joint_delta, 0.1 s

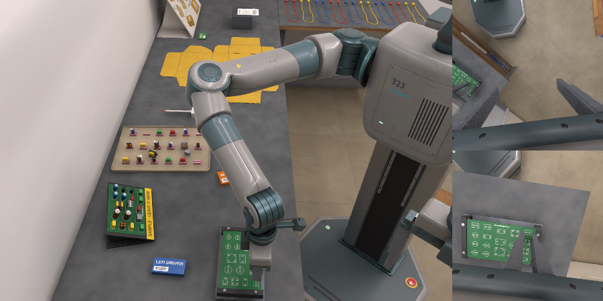R joints 93 25 -109 97 -89 72 -58, 605 -95 79, -1 0 -100, 77 64 0, 15. L joints 115 43 -95 106 111 -97 63, 559 227 362, 0 0 -100, 0 100 0, 128. Torso joints 698. Base. Camera 1044 204 992, -53 -50 -68, -69 73 1

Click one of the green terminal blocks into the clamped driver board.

R481499493497478483505485 B500500500
